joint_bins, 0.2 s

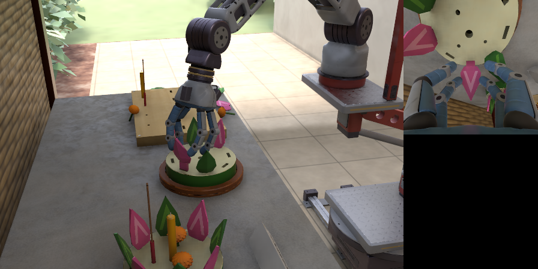R joints -37 52 66 3 42 -99, 918 488 927, 25 23 -94, -70 72 -1, 50, tips 18 -33 147, 18 33 147, -18 25 151, -18 -26 151. Torso joints 392. Base. Camera 1040 1385 1379, -15 -89 -43, -98 18 -2

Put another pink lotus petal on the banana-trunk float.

128 129 128 128 127 128 100 128 128 128 128 128 128 128 128 128 128 128 128 128 128 128 128
